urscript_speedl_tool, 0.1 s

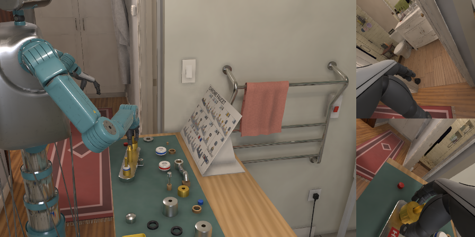R -192 717 1383, 0 100 0, 11 0 99, 54, tips 16 12 125, 24 82 125, 6 81 125. L -467 617 1752, 0 100 0, -71 0 -71, 96, tips 15 12 123, 21 -106 124, 4 -106 125. Base. Camera 780, 1 39 92, 100 -2 0

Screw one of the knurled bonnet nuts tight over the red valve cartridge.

speedl(in_tool([0.000, 0.000, 0.000, 0.00, 0.00, 0.00]), a=5) # right
rq_move(117) # right
set_thumb([-0.005, 0.024, 0.004]) # right
set_index([0.000, -0.030, -0.001]) # right
set_middle([-0.001, -0.031, 0.000]) # right
speedl(in_tool([0.000, 0.000, 0.000, 0.00, 0.00, 0.00]), a=5) # left
rq_move(0) # left
set_thumb([0.000, 0.000, 0.000]) # left
set_index([0.000, 0.000, 0.000]) # left
set_middle([0.000, 0.000, 0.000]) # left
set_base([0.000, 0.000, 0.00])
